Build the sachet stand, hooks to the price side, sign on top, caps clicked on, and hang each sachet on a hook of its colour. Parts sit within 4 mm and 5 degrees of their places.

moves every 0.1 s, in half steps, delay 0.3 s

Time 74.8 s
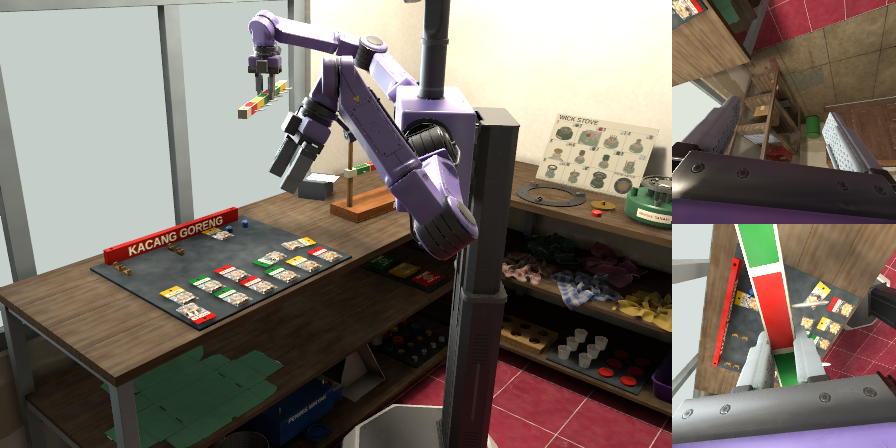C522 R460602768499600500598501478025e537567773 L473598551451587489522500403094e548610519

R495498497502500499500 L499502496 B490500476
R493498495 B496500488
R490500495 L497502494 B501500490
B506500479
R497500500 L497500500 B510500464
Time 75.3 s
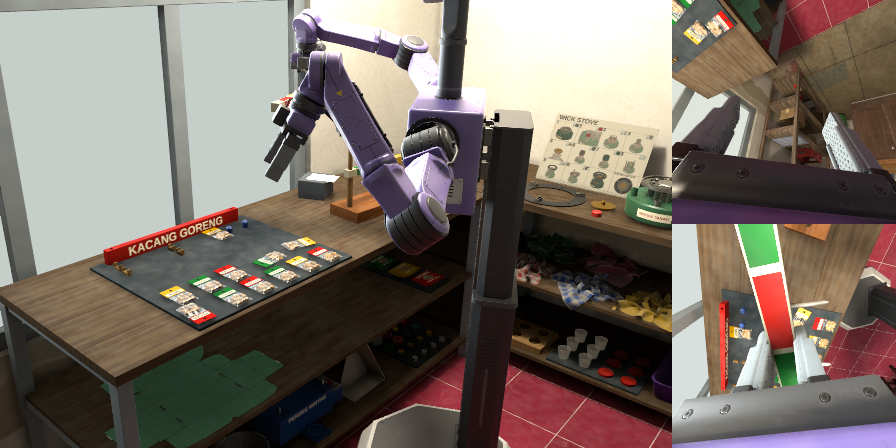C522 R479602778499600500595501468025e560567776 L470598561450587494512500401094e539610522

R501500504 B513500451
L499500507 B515499440
R503500506 L500500506 B517499430
L500500503 B519499424
B520499421
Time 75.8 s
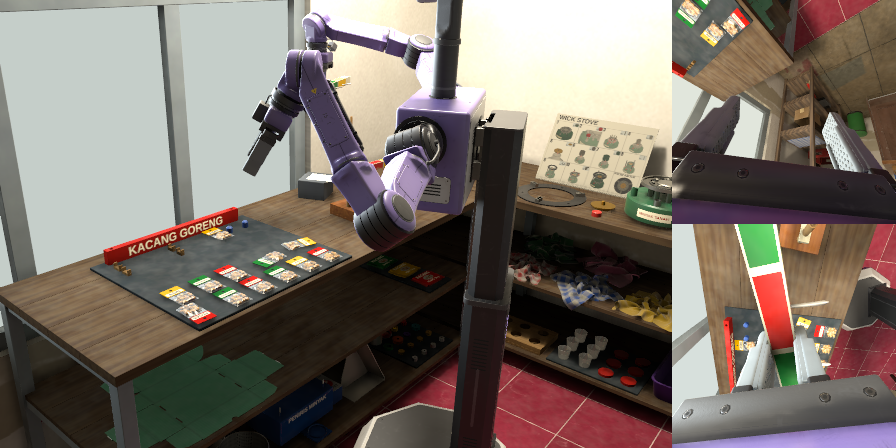C522 R491602791500600500590500456025e572567779 L454598577450587501499500400094e519610530

B521499418
B521499418
B520499421
R503498499 B518499427
B516499436
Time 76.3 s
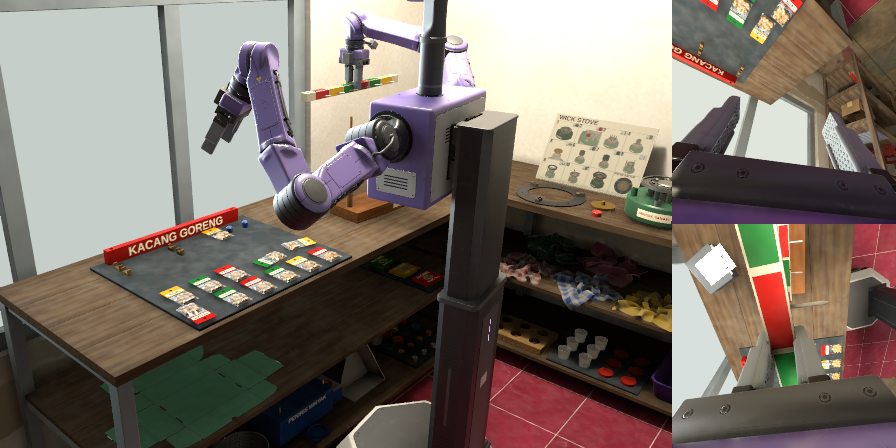C522 R524602815500600500575500433025e598567781 L430599619452587514472500404094e479610556

B513499448
R499498496 B510499460
B507500474
R496498497 L499500494 B503500488
R496496497 L499500494
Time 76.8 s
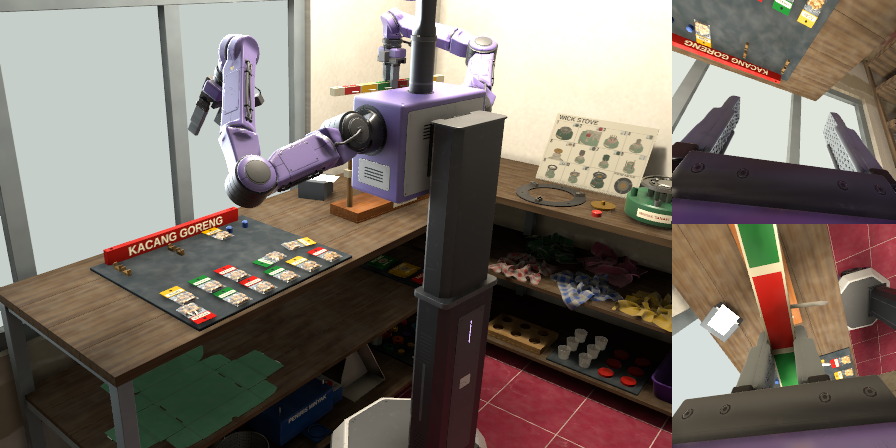C522 R553602826500600500559500419025e619567777 L421598654456587523453500412094e455610582

hold
R499496496
hold
hold
hold
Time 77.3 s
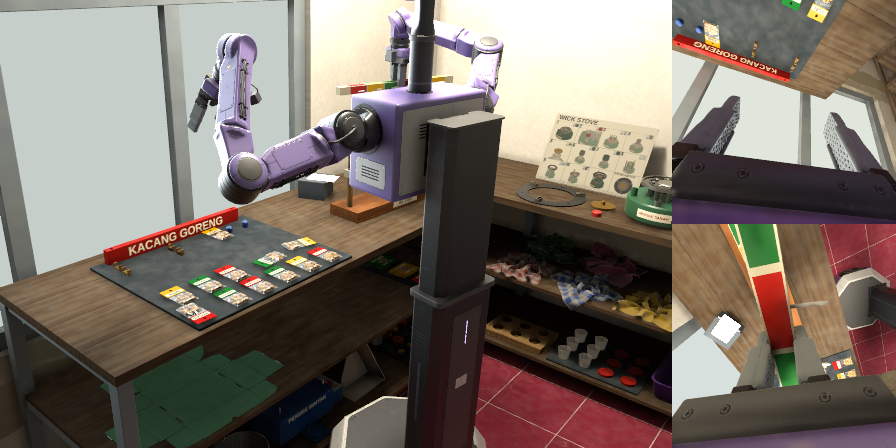C522 R556602826500600500557500418025e620567776 L420598657457587525451500413094e453610585

hold
hold
R503508519500496500500
R504522543500490500500
R506538574500484500500
